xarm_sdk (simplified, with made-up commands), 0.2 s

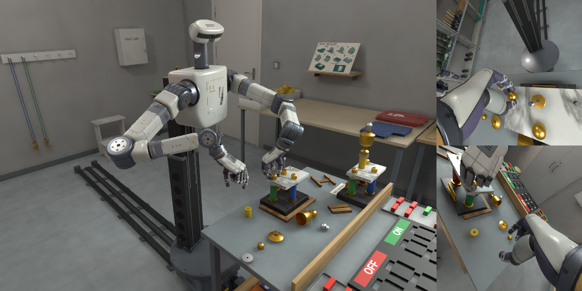R 401 -299 202, 0 0 -100, 96 26 0, 32, tips 15 14 125, 15 79 126, 7 44 74, -10 40 66, -21 39 59. L 480 -95 171, 20 5 -98, 93 29 20, 17, tips 15 -30 124, 24 -63 126, 6 -62 125, -10 -41 57, -22 -41 52. Base. Camera 870 -1145 775, -50 78 -38, 85 53 -3
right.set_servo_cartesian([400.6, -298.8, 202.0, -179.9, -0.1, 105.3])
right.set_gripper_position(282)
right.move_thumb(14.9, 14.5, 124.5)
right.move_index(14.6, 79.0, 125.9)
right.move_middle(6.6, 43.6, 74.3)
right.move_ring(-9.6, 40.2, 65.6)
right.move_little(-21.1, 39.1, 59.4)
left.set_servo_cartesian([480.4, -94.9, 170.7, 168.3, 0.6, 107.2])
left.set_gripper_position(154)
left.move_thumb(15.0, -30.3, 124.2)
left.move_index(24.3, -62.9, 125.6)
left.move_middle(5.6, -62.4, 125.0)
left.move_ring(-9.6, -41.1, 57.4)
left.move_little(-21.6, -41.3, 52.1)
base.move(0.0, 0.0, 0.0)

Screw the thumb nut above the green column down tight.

right.set_servo_cartesian([400.7, -298.9, 201.9, -179.9, -0.2, 105.3])
right.move_thumb(14.8, 14.6, 124.5)
right.move_index(15.0, 79.7, 125.8)
right.move_middle(6.6, 43.7, 73.7)
right.move_ring(-9.7, 40.2, 65.1)
right.move_little(-20.9, 39.0, 59.4)
left.set_servo_cartesian([480.4, -94.4, 170.7, 168.2, 0.1, 79.2])
left.set_gripper_position(23)
left.move_thumb(15.9, -45.0, 119.4)
left.move_index(22.6, -53.1, 122.6)
left.move_middle(5.6, -56.5, 122.7)
left.move_ring(-9.6, -41.8, 56.0)
left.move_little(-21.5, -41.9, 50.7)
base.move(0.1, -0.1, 0.0)
